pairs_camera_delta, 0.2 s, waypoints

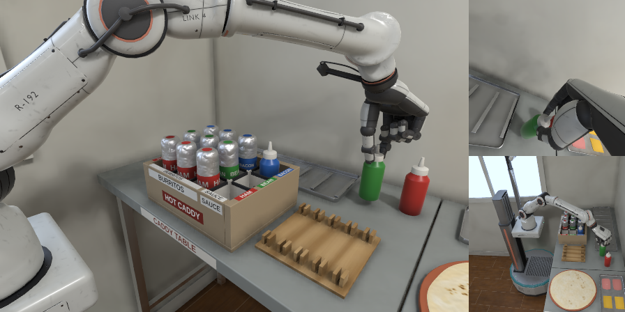R 356 -6 662, 2 93 36, 85 -21 48, 14, tips 22 41 176, 22 90 178, 9 61 100, -14 57 89, -30 56 80. Base. Camera 1263, -1 -93 -36

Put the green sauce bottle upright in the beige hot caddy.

position x=-71 y=-48 z=-40 rotation rx=-0.1 ry=-0.5 rz=+0.6 grip=-14 thumb thumb_x=+2 thumb_y=+15 thumb_z=-4 index index_x=+2 index_y=-13 index_z=-4 middle middle_x=+0 middle_y=+0 middle_z=-7 ring ring_x=+0 ring_y=+1 ring_z=-7 little little_x=+0 little_y=+2 little_z=-5 | base forward=+1 left=+1 turn_left=+0.0
